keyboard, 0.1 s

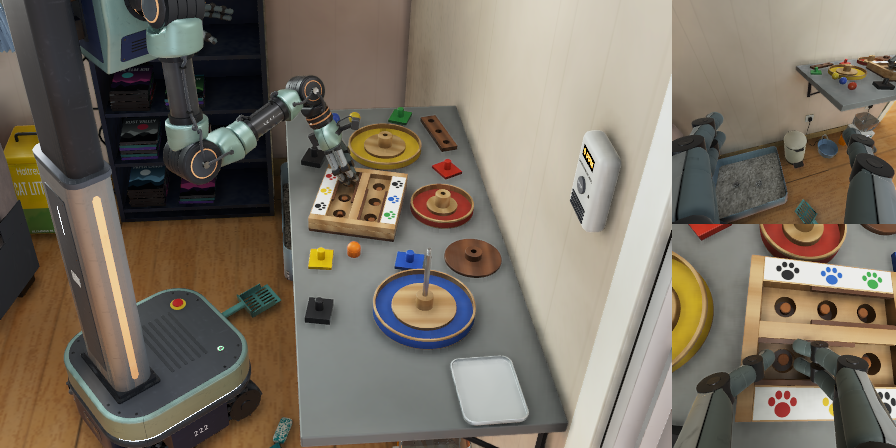R 38 1163 1628, 45 88 -16, -12 -13 -99, 19, tips 0 -19 145, 12 18 147, -12 18 147. L -334 1075 2239, 93 34 -17, -21 8 -98, 126, tips 0 75 145, 12 -74 147, -12 -74 147. Base. Camera 1213, 0 63 78, 100 0 0

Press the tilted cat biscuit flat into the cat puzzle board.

R> d1 r9 x1
